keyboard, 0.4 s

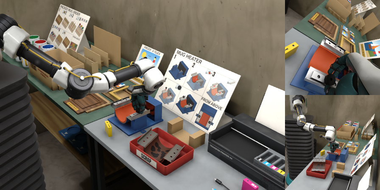R -17 844 1413, 1 100 1, -51 0 86, 25, tips 15 27 124, 24 68 125, 6 68 125, -10 40 66, -22 39 59. Base. Camera 952, 0 48 88, 100 0 0

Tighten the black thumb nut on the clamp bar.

> r1 w1 q10 j1 x14 thumb 1 12 -3 index -1 -6 -1 middle -1 -6 -2 ring 0 0 -3 little 1 0 -2
